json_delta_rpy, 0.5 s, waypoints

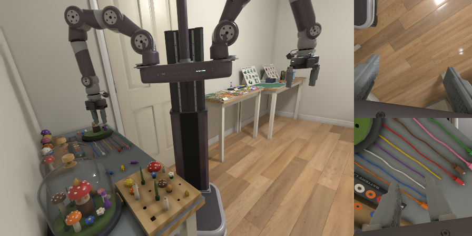R 83 -487 931, -1 -1 -100, 0 100 -1, 36. L 67 546 1057, 0 0 -100, 0 100 0, 94. Base. Camera 879 25 1199, -94 -10 -32, -8 99 -8

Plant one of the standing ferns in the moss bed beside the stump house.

{"right": {"position": {"x": 145.5, "y": 135.1, "z": -10.9}, "rotation": {"roll": 0.2, "pitch": -0.1, "yaw": 11.8}, "grip": 0.23}, "left": {"position": {"x": 0.7, "y": 0.1, "z": 0.0}}}
